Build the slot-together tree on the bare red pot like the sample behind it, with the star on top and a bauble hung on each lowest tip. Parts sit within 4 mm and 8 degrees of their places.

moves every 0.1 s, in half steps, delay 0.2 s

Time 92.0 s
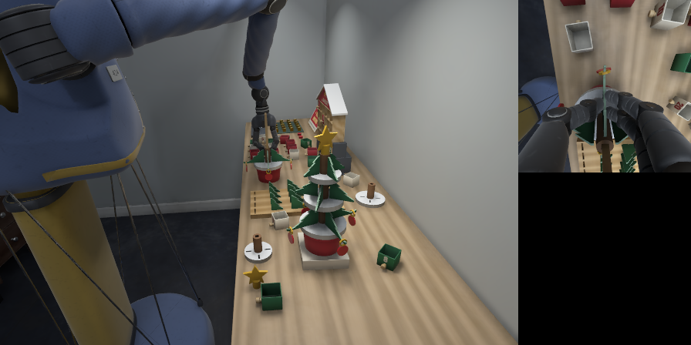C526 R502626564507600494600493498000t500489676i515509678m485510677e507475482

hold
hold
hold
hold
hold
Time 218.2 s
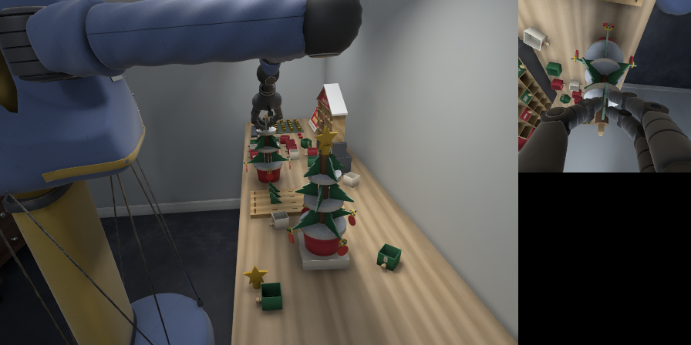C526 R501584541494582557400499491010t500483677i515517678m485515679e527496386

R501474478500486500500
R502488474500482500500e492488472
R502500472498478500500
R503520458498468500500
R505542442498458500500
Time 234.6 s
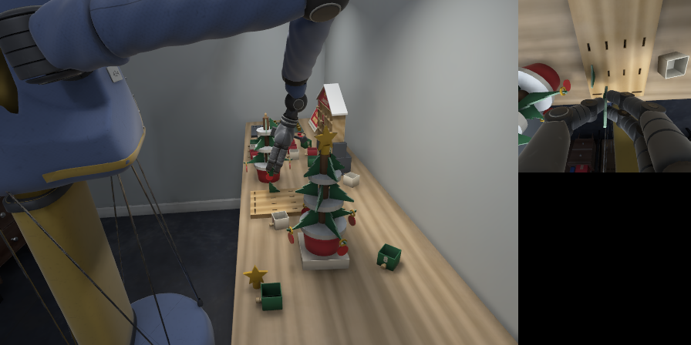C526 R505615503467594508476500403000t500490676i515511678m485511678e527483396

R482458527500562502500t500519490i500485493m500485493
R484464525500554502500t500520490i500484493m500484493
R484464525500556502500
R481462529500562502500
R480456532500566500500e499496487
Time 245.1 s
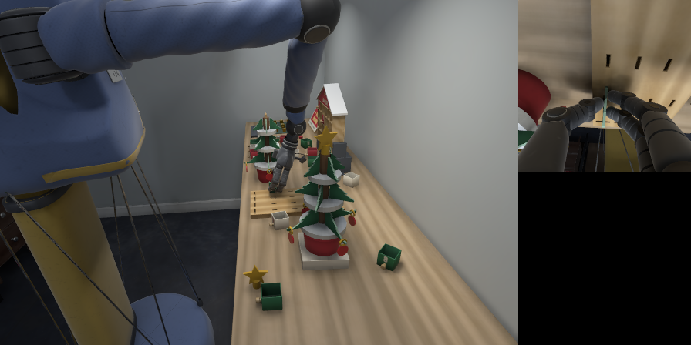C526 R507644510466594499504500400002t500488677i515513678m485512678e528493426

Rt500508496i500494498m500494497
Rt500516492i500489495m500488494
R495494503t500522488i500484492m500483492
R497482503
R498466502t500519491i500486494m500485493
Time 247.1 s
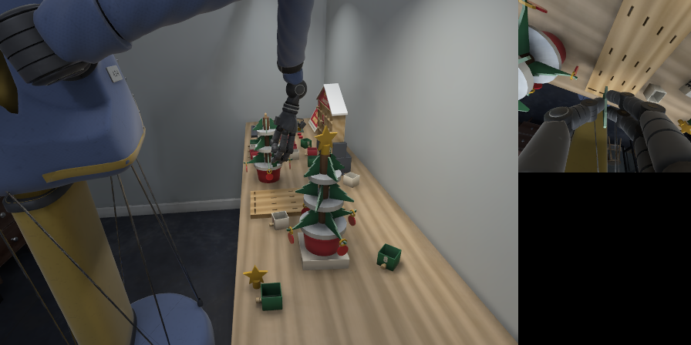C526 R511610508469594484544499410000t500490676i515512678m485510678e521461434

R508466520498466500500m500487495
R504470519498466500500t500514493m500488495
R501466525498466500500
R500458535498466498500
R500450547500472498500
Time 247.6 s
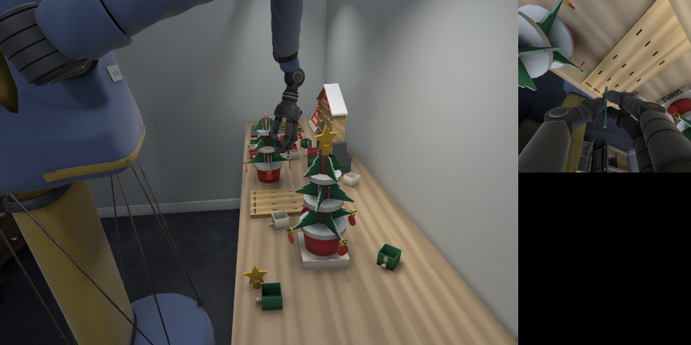C526 R514601514476594474570499429000t500490676i515512678m485510678e516453447

R502446556500480500500
R502456548498490500500
R500466537
R501464541
R502460548
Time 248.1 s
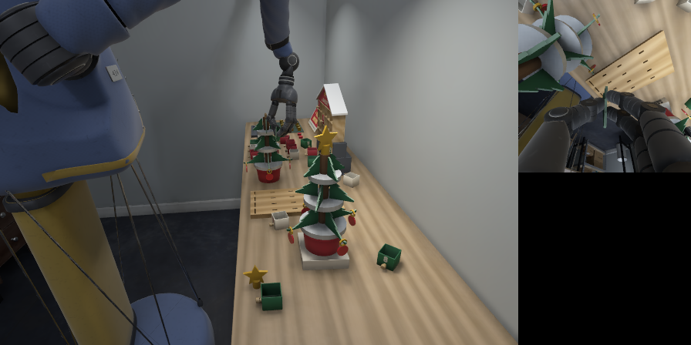C526 R515589526481594470581498441000t500490676i515512678m485510678e507444460

R499464543
R497474532
R496486518
R497494503
hold
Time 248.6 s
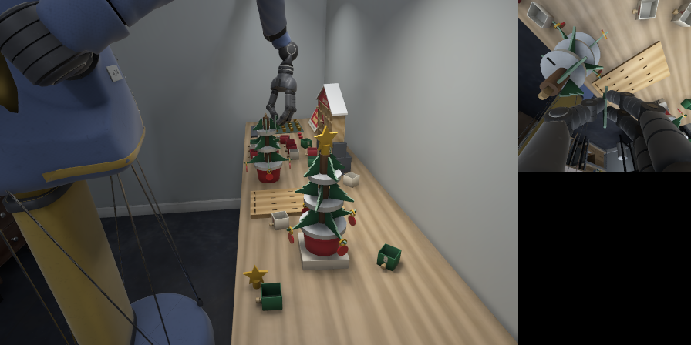C526 R515581535481594470580497441000t500490676i515512678m485510678e503441467

hold
hold
hold
R498498498 B500500501
R501498488500502500500 B501502504
R504498474 B502504508
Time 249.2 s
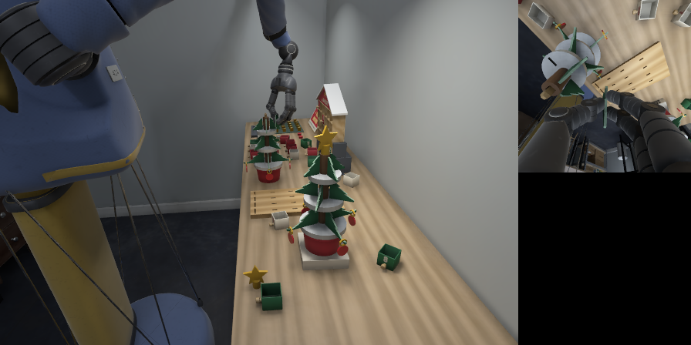C526 R515581535481594470580498441000t500490676i515512678m485510678e503441467

R506498462500504500500 B503505511
R508498455500506500500 B504507514
R510498445500508500500 B504509518
R510498439500508500500 B505509520
R508498436500508500500 B505509520
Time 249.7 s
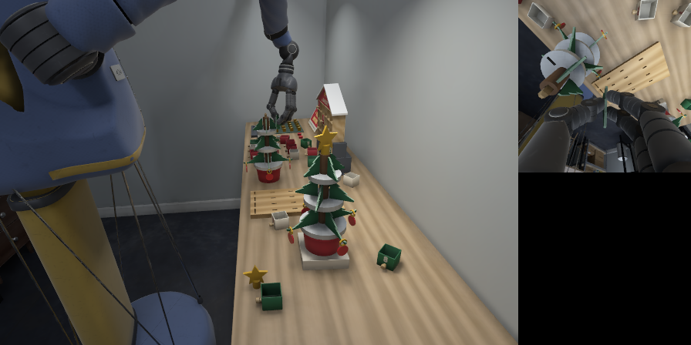C526 R515581534481594471580498440000t500490676i515512678m485510678e508440466

R511498433500508500500 B505510521
R510498437498508500500 B505510521
R509496443498508500500 B505509519
R508498448500506500500 B504508517
R505498458500506500500 B503507514
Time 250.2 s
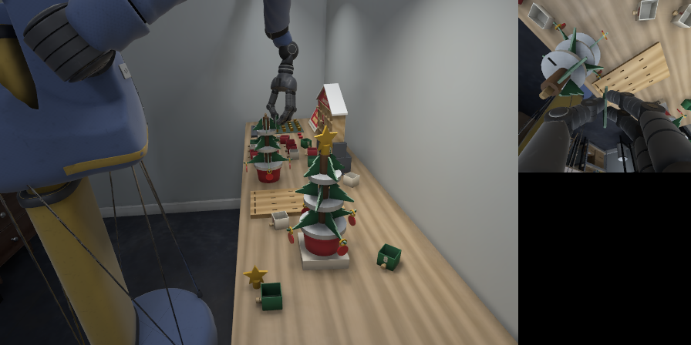C526 R515581535481594471580498441000t500490676i515512678m485510678e515438467

R504498466 B503505511
R502498482498502500500 B502503506
R499498494
hold
hold
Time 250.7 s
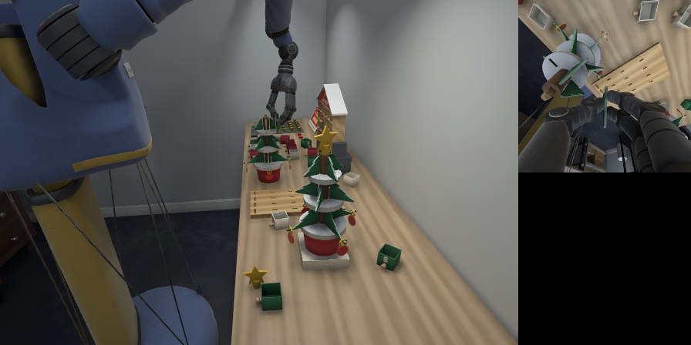C526 R515581535481594471580498441000t500490676i515512678m485510678e518438468

R497490512
R493482521
R476480515
R457480501
R438482486
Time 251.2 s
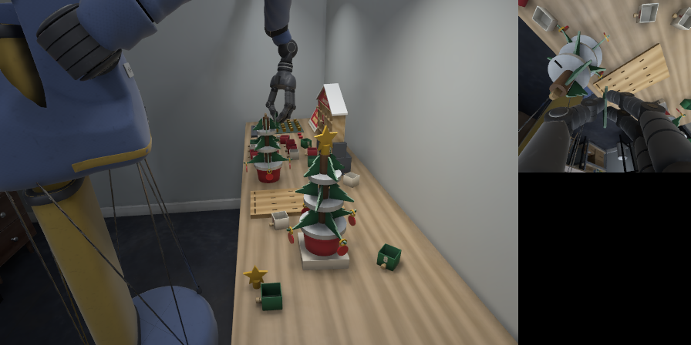C526 R513579538481594470581497441000t500490676i515512678m485510678e517436469

R429486478
R437490480
R444492485t500514494m500487494
R430494494t500516493i500486494m500485493
R413494503t500514494i500488494m500487494e498500508
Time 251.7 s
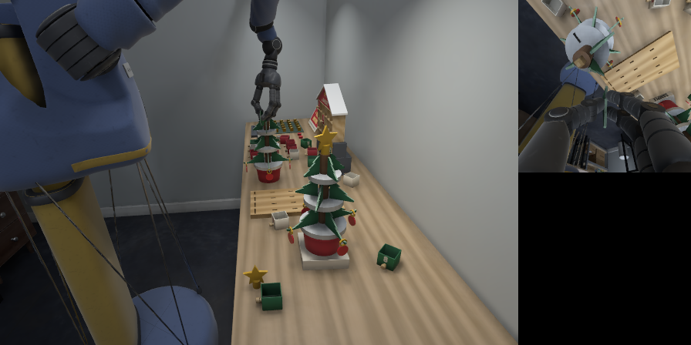C526 R497576533482594471581497441000t500490676i515512678m485510678e517434464

R415494524e494504527
R425494543t500516493i500486494m500486494e490508545
R446498547t500515493i500487494m500487494
R467500548t500514494i500488495
R481500555500492502500
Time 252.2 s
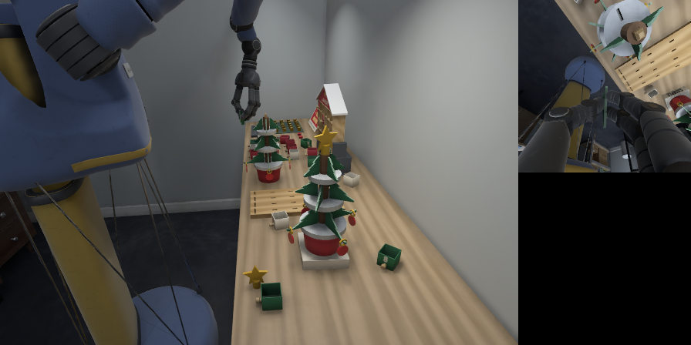C526 R478575539482594470581497441000t500490677i515511678m485510678e514434473

R495498569502482500500
R519496572502468498500
R543494565500458498500t500515493i500487494
R549492546500462498500t500517492i500486494m500485493
R547494529500468498500t500519491i500484493m500483492
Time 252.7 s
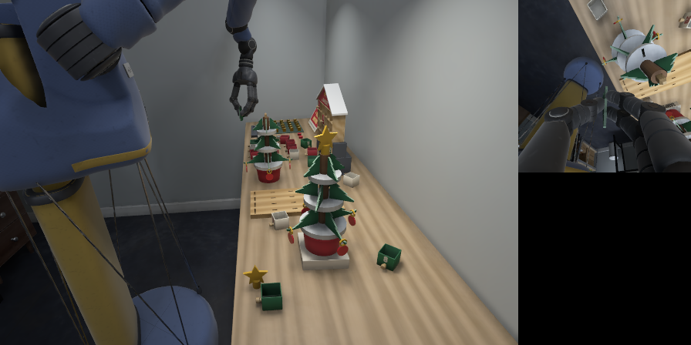C526 R481575556488594467592497460000t500490677i515511678m485510678e504433491

R555494521500466498500t500520490i500483492
R563498522501460496500
R565506521503460497500e463488539
R554516516501466496500
R530524505500478498500
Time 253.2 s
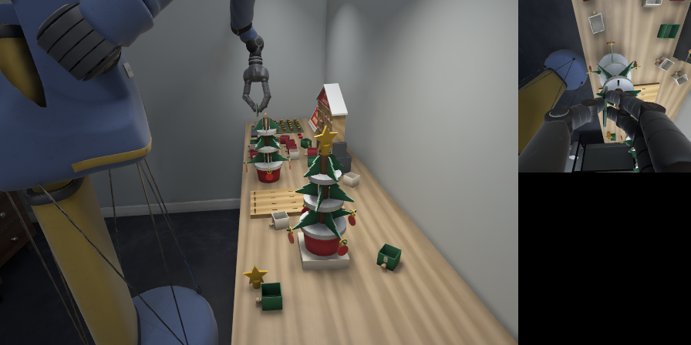C526 R497575563501594465600497494000t500490677i515511678m485510678e494428502

R507530495
R500534490t500517492i500485494m500484493
R498532489t500513494i500488495m500487494
R497518493
hold
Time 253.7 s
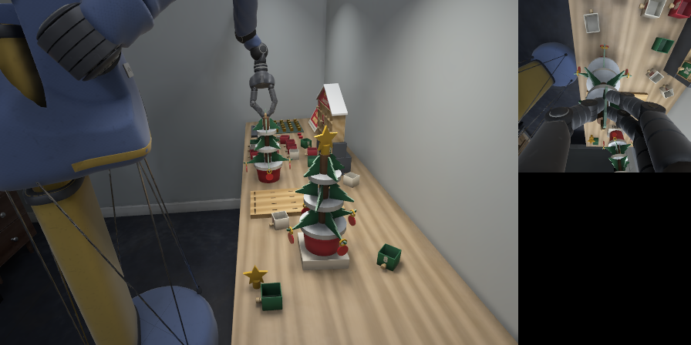C526 R502584563504594466600496503000t500490677i515511678m485510678e494432505

R494498499
hold
hold
hold
R498500500498498498500
R497502497497494495500e502514511
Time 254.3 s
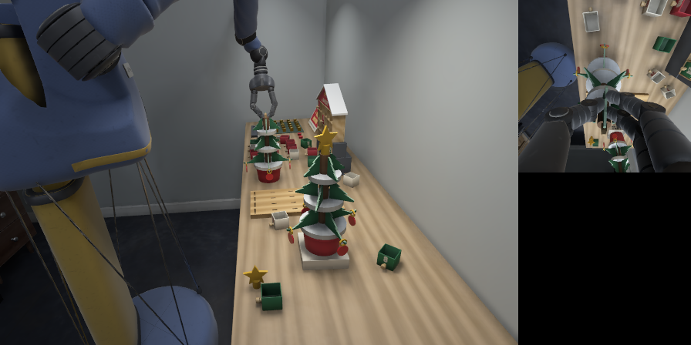C526 R502584562505594466600496503000t500490677i515511678m485510678e495432504

R495506495497492495500
R497508495497494495500e511522507
R497508497e511524507
R498508500e507518506
R498508500
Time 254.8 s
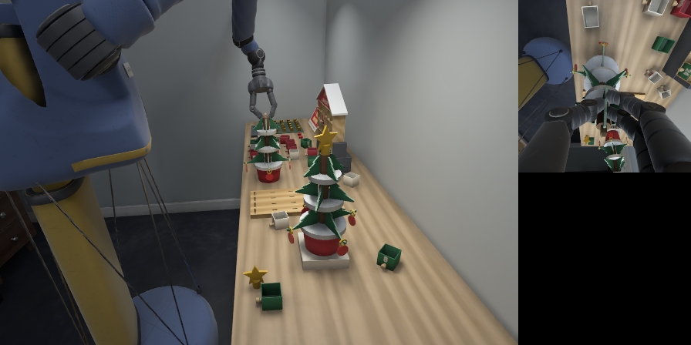C526 R502586561510593464599493508000t500490677i515511678m485510678e496435506

R498508500
R496510499
R496508501
R498506502
hold
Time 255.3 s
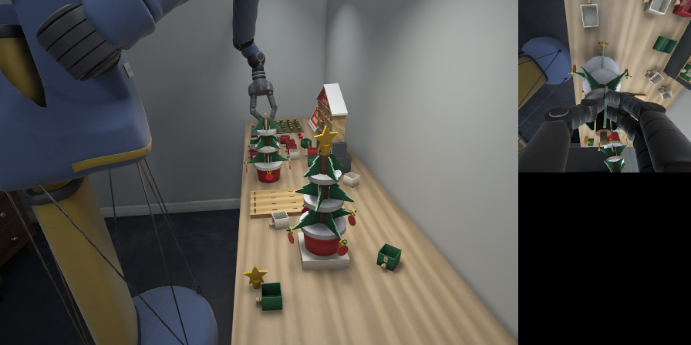C526 R502589561510593464599493508000t500490677i515511678m485510678e497438507

hold
Rt500516493i500486494m500485494
Rt500514494i500488495m500487494
hold
hold
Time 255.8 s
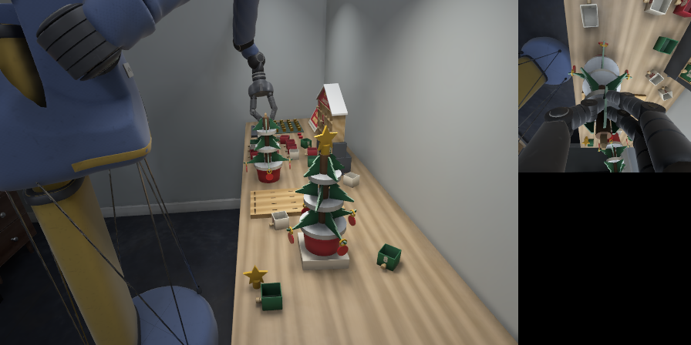C526 R502590561510593464599493508000t500490677i515511678m485510678e497438507

hold
hold
hold
hold
hold
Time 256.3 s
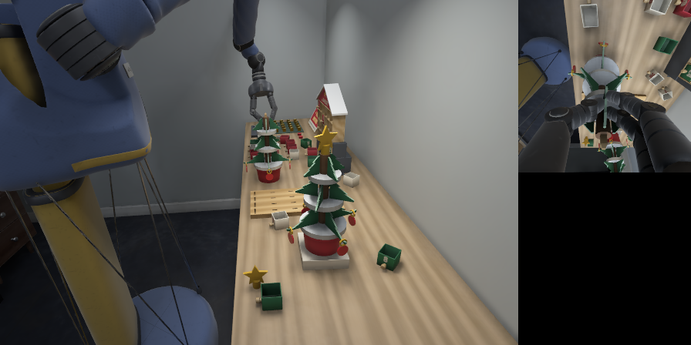C526 R502590561510593464599493508000t500490677i515511678m485510678e497438507

hold
hold
hold
hold
hold
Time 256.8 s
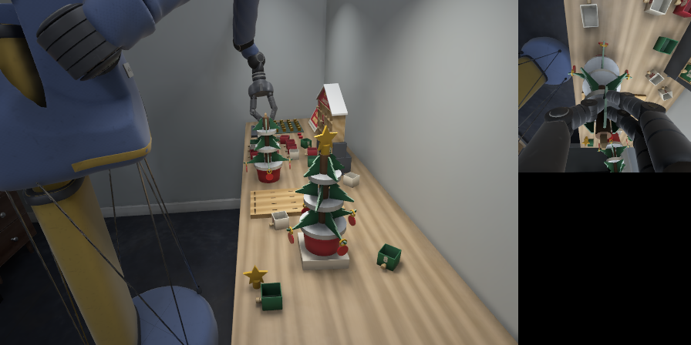C526 R502590561510593464599493508000t500490677i515511678m485510678e497438507

hold
hold
hold
hold
hold
hold
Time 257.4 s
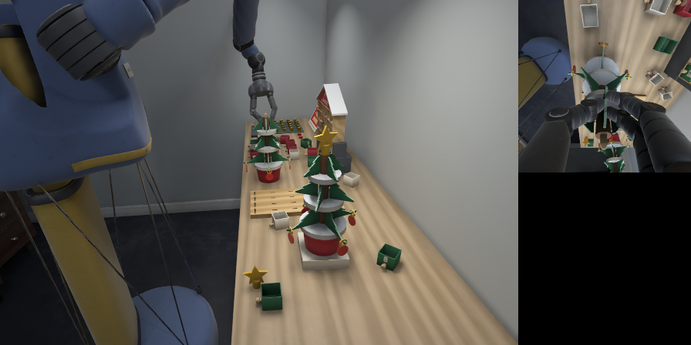C526 R502590561510593464599493508000t500490677i515511678m485510678e497438507

Rt500511495i500490496m500490495
Rt500504498i500496498m500496498
Rt500499500i500501500m500501500
R498496500t500498500i500502500m500502500
R498480502t500497500i500503500m500503500
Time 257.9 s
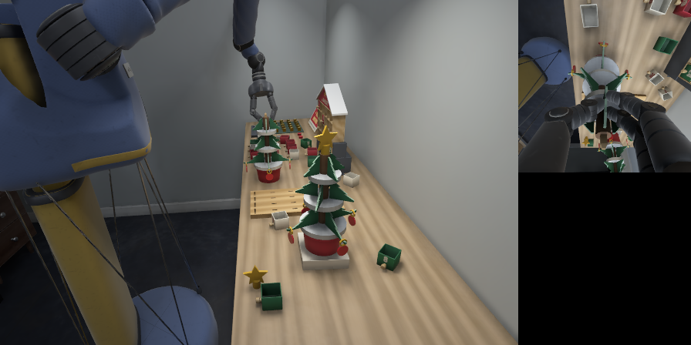C526 R502590561510593464599493508000t500489677i515512678m485511678e497438507

R497462505t500496500i500504500m500504500
R496450507t500490500i500509500m500508500
R496448507i500506500
R496454507t500494500
R497464505
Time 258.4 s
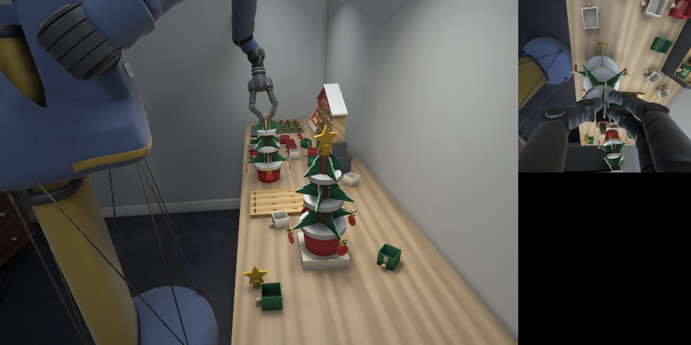C526 R502582562510593464599493508014t500482677i515519678m485517678e494432505

R500468502500502500500
R498468498500504500500
R498472489500506502500
R497476485500506500500
R498482481500504500500
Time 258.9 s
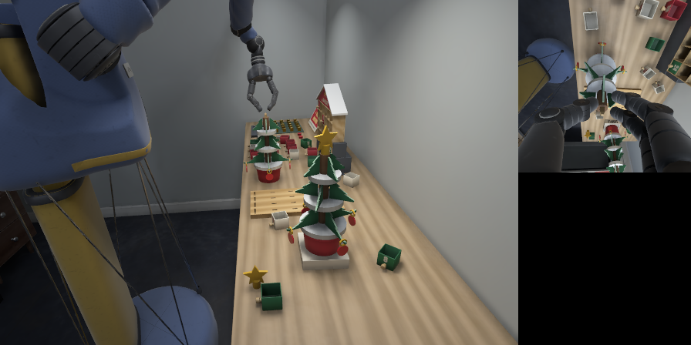C526 R502572563509593464600493506020t500478677i515521678m485521678e493427501

R498486481
R498492489
hold
hold
R497498503
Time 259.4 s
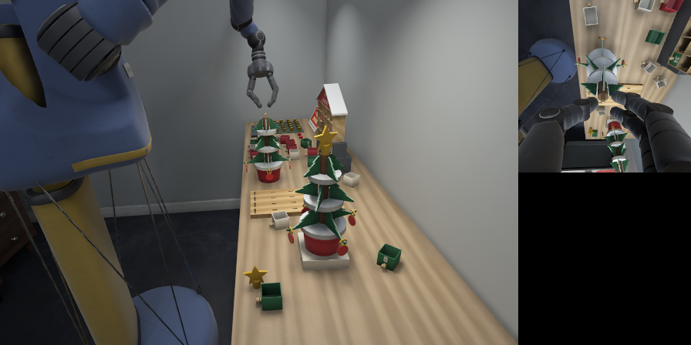C526 R502569559508593464600493504020t500478677i515521678m485521678e494424498

R493498511 B500499498
R488498524500496500500 B498497494
R484498535500494500500 B497494489
R478496544500494498500 B496492485
R476496552500494498500 B496491482
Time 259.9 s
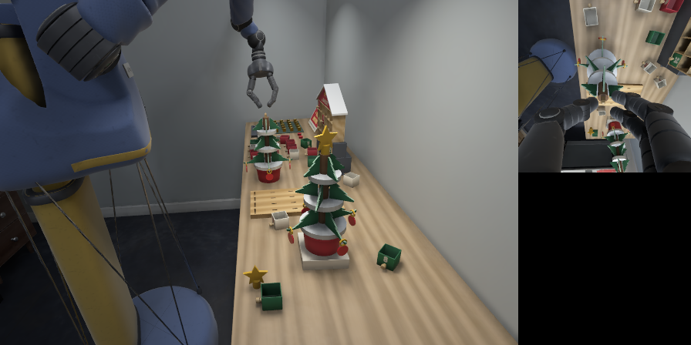C526 R502569560508593464600494504020t500478677i515521678m485521678e492425498

R475498556500492500500 B496491481
R477500556500492500500 B495491481
R480500551500494500500 B496492483
R483498539502496500500 B497493487
R488498528502496500500 B498495491
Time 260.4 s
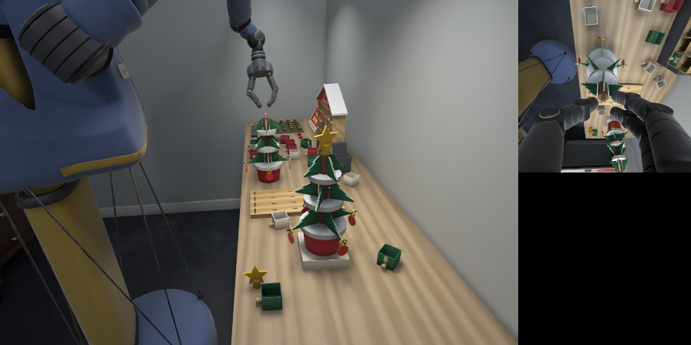C526 R502569559508593464600493504020t500478677i515521678m485521678e485428497

R493498513
hold
hold
hold
hold
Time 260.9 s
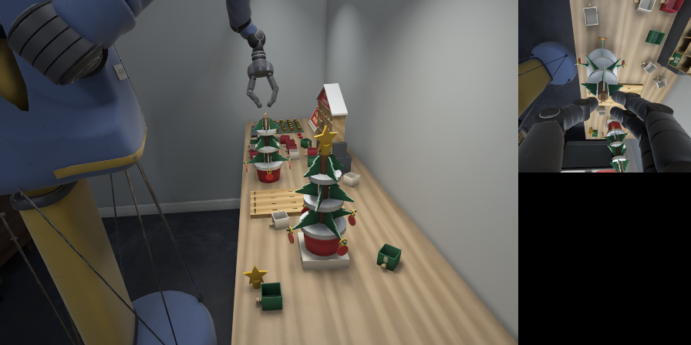C526 R502569559507593464600494504020t500478677i515521678m485521678e484429496

hold
R499490479
R499484457
R500476434
R499472422
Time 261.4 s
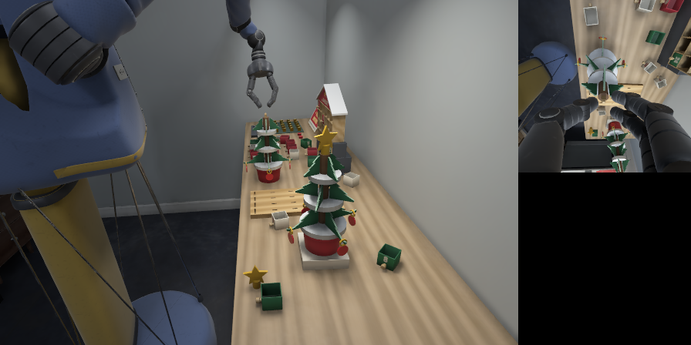C526 R502568557508593464600493504020t500478677i515521678m485521678e485426491

R499474430
R498482444
R499488442500504500500
R499490432500510500500
R498498409500516502500
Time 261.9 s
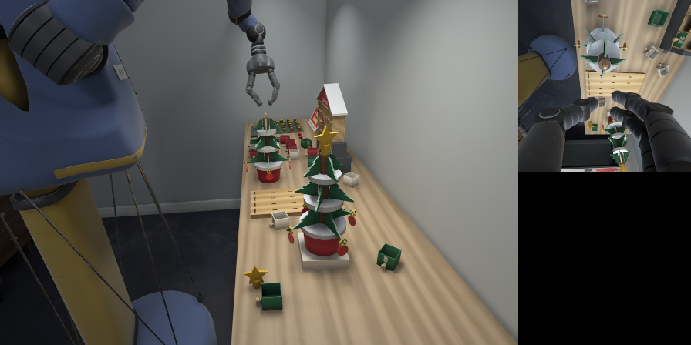C526 R502563539508593465600493504020t500478677i515521678m485521678e491418475

R495508392502522502500
R493518384504528501500
R493524386502532500500e547514392
R492530390502534502500e545522393
R489534393504534501500e544530385
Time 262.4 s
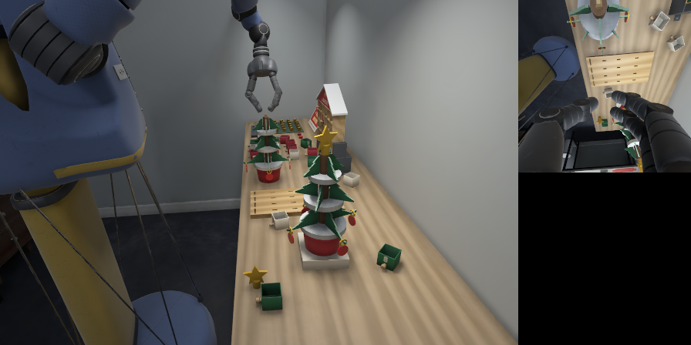C526 R502565511500594467599494484020t500478677i515521678m485521678e503419447

R489536395504534501500e541536382
R489538395504536501500e535538381
R491536404504534501500
R491532414502530498500
R490528426502528498500e524560395
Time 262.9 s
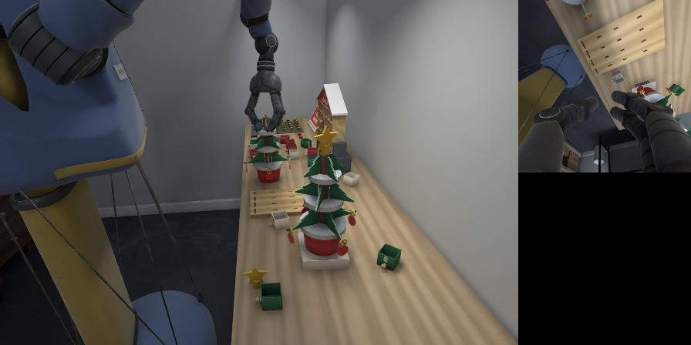C526 R500576481489596473588496452020t500478677i515521678m485521678e513427414

R491528430502528498500e523570388
R492536416502530498500
R491540404502534498500
R488542397502536498500
R487542393503538497500e472550360
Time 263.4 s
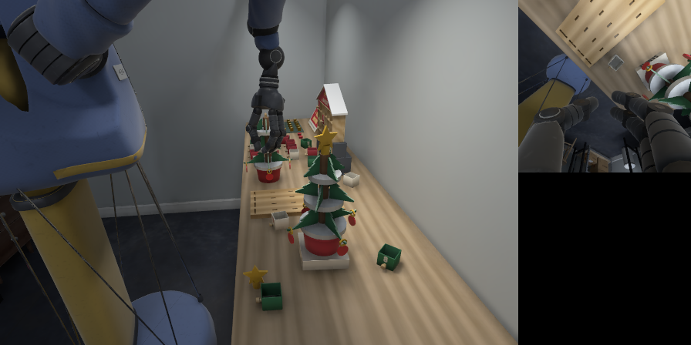C526 R498585459484596479571497429020t500478677i515521678m485521678e516442382

R487542395503538497500e462550360
R487540395503536497500e450552356
R489540395503534497500e441554362
R490538399501532496500e435558369
R490528418501526496500e437576381
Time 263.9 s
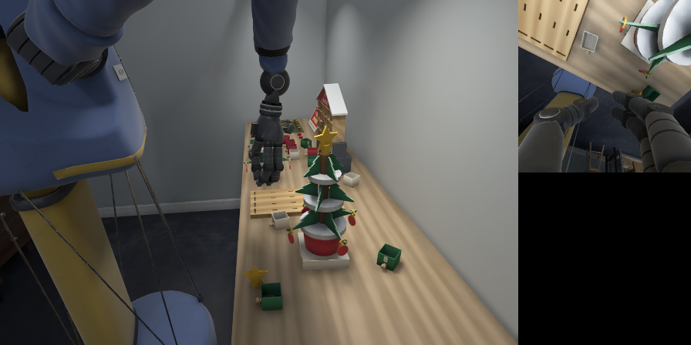C526 R495598429480598490542499409020t500478677i515521678m485521678e505456343

R491520439498518498500e446586396
R494514452498512498500e451578417
R495512458498510498500e453566434
R497518450498510498500e445564432
R497528440498514498500
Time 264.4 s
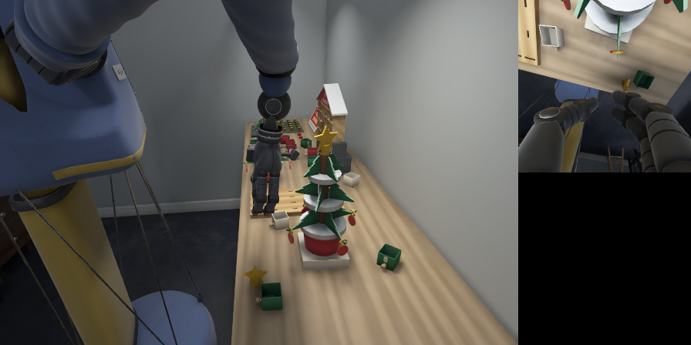C526 R494605410481598496523500403020t500478677i515521678m485521678e490476317

R498528446500514498500
R498524463500512498500
R499528469498510498500
R497534467498512498500e459544464
R496532474500510498500e463542471
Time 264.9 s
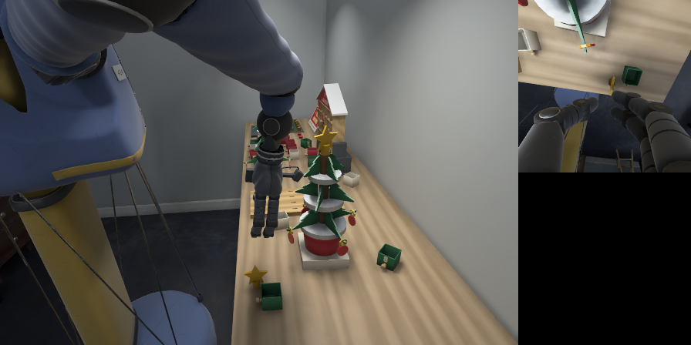C526 R494612397482598498511500401020t500478677i515521678m485521678e477487304

R493530484e481524485
R495526497e495514495
R494524501e497522497
R494516501
hold
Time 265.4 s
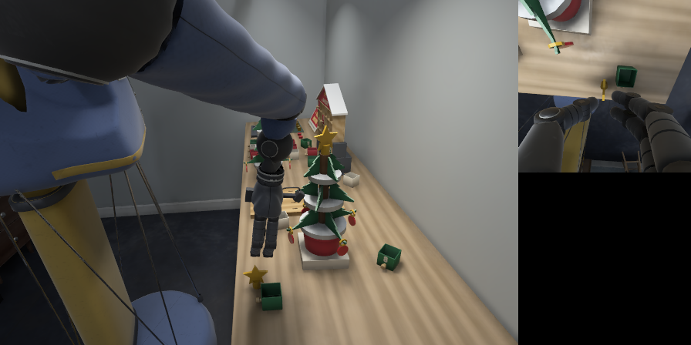C526 R494622392482598499506500400020t500478677i515521678m485521678e473494301

hold
hold
hold
R495514503
R491534504
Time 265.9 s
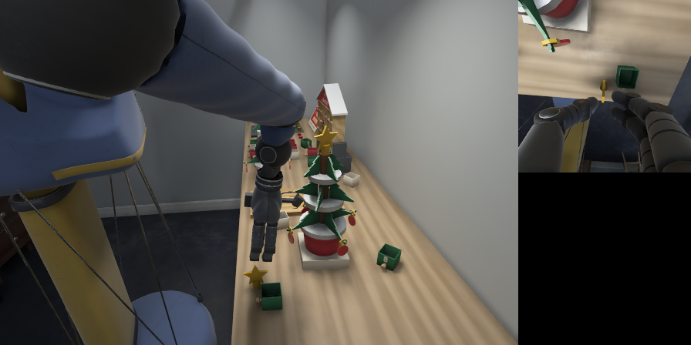C526 R493623392483598499506500400020t500478677i515521678m485521678e473495301

R489544504
R489548502498498500500
R487550501
R487548501
R489538502
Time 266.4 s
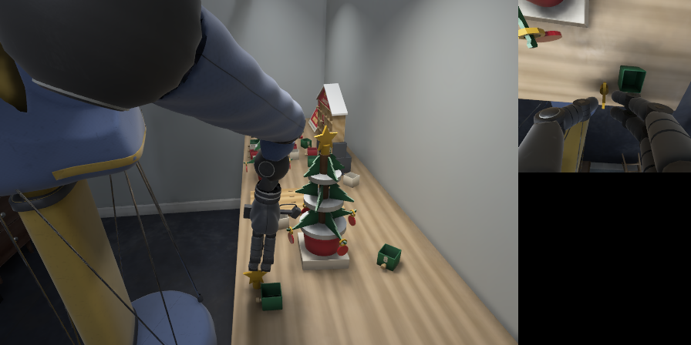C526 R491634392482598498507499400020t500478677i515521678m485521678e478499304

R492526500
R494512501
Re475532482
Re475530482
Re475530482
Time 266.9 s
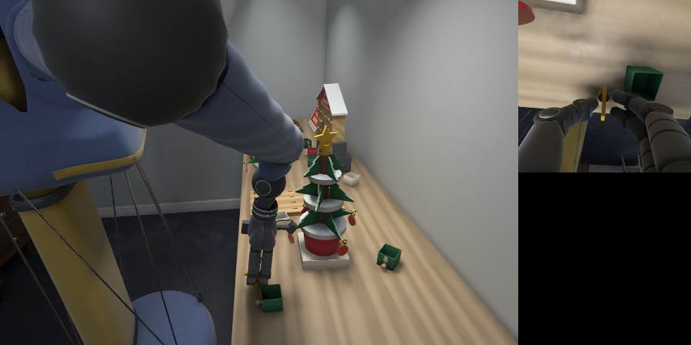C526 R490642392482598498507499400020t500478677i515521678m485521678e480501305

Re475530482
Re477530483
R498498502
hold
hold
hold
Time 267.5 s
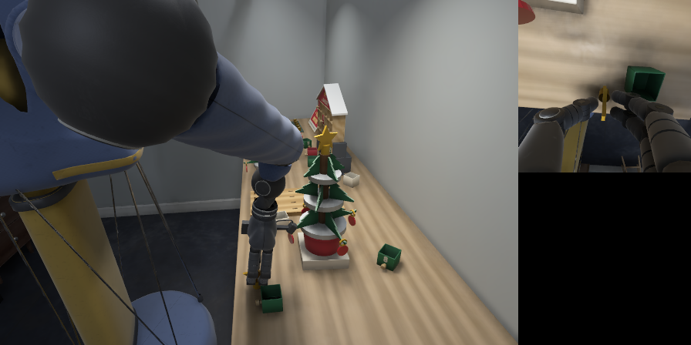C526 R490643392482598499507500400020t500478677i515521678m485521678e477505304

hold
Rt500506500i500495500m500494500
hold
Rt500506500m500494500
Rt500506500i500495500m500494500
Rt500506500i500495500m500494500
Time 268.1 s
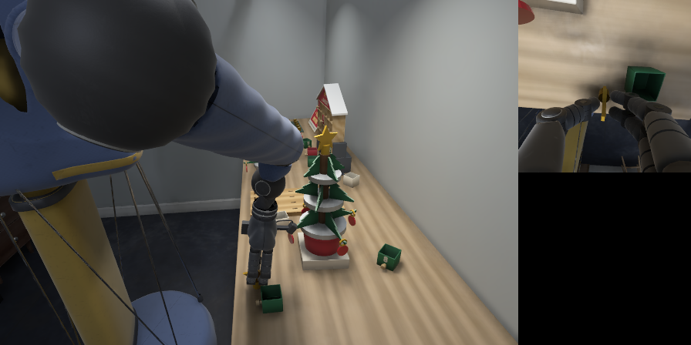C526 R490643392482598498507500400011t500483677i515517678m485516678e477505304

Rt500506499i500495500m500494499
Rt500502499i500499500m500498499
Rt500509496i500494497m500493497
Rt500516492i500488494m500488494
Rt500522489i500484493m500483493
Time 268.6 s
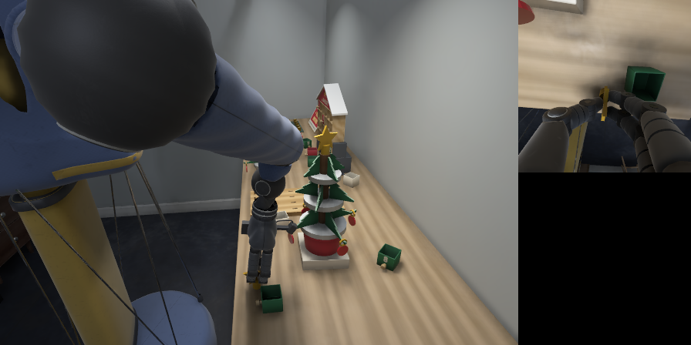C526 R490643392482598498507500400003t500487677i515513679m485512679e477505304

R498486502m500483492
R498464502t500520490
R498448502
R497442503
R499444506
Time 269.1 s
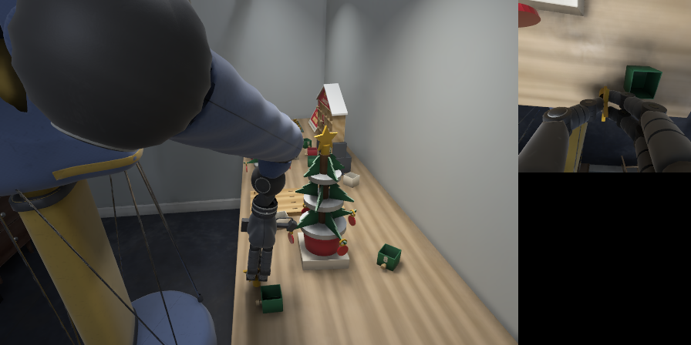C526 R490638392482598499507500400000t500489676i515512677m485511678e475503302

R500454510500504500500
R501458521500510500500
R504454538500516500500e512484509
R504454544500518500500e519482515
R503464540500516502500e518486510
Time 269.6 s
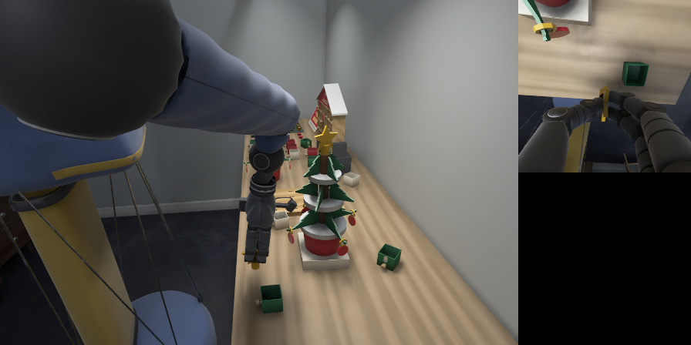C526 R490625395483599500501500400000t500489676i515512677m485511678e474500302

R503464542500516502500e521488515
R508456557500522500500e531486525
R510452576500526500500e545480537
R512448593500528500500e558472550
R511452587502524500500
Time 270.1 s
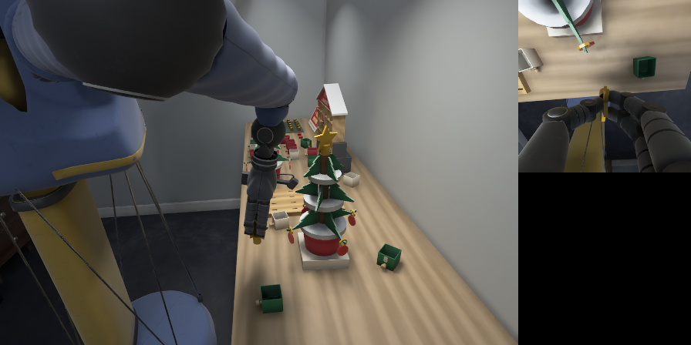C526 R492614409483599503482500402000t500489676i515512677m485511678e484495310

R509464572502518500500
R507472559502516500500
R507472559502516500500
R510466572500520500500e541480546
R512458591500526500500e550472562
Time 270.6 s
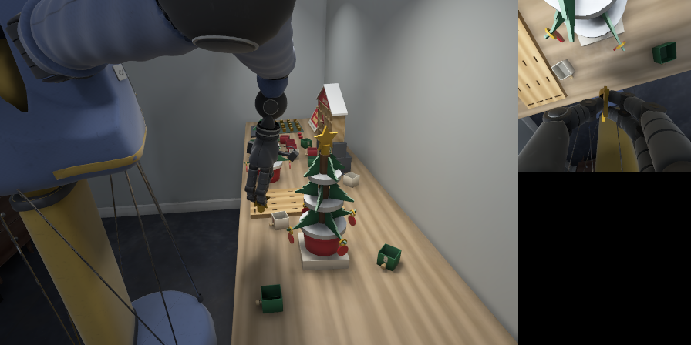C526 R495604429484599506463500407000t500489676i515512677m485511678e497489323

R515454600500528500500e550472569
R512458591502526500500e539478556
R509466572502522500500
R505472550502518500500
R504476546502516500500
